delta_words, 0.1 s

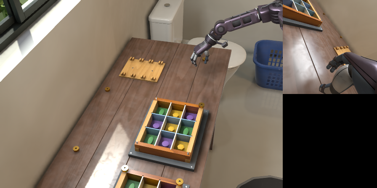R 227 1000 1318, 0 100 0, -98 0 -20, 39, tips 13 13 105, 20 65 106, 5 65 105, -8 33 55, -18 33 50. Base. Camera 1076, -5 67 74, 100 7 0

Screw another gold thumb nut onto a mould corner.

R right 18 down 8 away 57 cw 7t501501500i500500500m500499500r500500499l500500500 B500500500
